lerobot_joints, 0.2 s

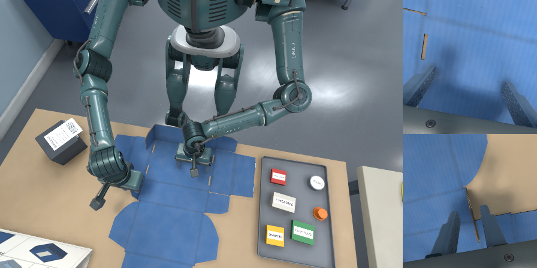R joints 65 10 -59 50 52 -87 33, 619 -119 90, 11 0 -99, -1 -100 0, 30. L joints 60 20 -84 84 52 -78 66, 497 57 16, 21 0 -98, 0 -100 0, 96. Torso joints 417. Base. Camera 688 119 757, -41 -7 -91, -18 98 1
{"right_j1.pos": 65.5, "right_j2.pos": 10.0, "right_j3.pos": -59.3, "right_j4.pos": 49.8, "right_j5.pos": 51.7, "right_j6.pos": -87.1, "right_j7.pos": 32.7, "right_grip.pos": 27, "left_j1.pos": 60.1, "left_j2.pos": 19.9, "left_j3.pos": -83.7, "left_j4.pos": 83.7, "left_j5.pos": 51.6, "left_j6.pos": -77.7, "left_j7.pos": 65.7, "left_grip.pos": 87, "t1.pos": 417.2, "forward.pos": 0.0, "left.pos": 0.0, "turn_left.pos": 0.0}

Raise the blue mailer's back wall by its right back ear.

{"right_j1.pos": 64.4, "right_j2.pos": 8.5, "right_j3.pos": -59.8, "right_j4.pos": 46.0, "right_j5.pos": 50.5, "right_j6.pos": -83.7, "right_j7.pos": 31.4, "right_grip.pos": 27, "left_j1.pos": 59.0, "left_j2.pos": 19.5, "left_j3.pos": -84.5, "left_j4.pos": 82.0, "left_j5.pos": 51.1, "left_j6.pos": -76.2, "left_j7.pos": 65.0, "left_grip.pos": 87, "t1.pos": 416.3, "forward.pos": 0.1, "left.pos": 0.0, "turn_left.pos": 0.0}
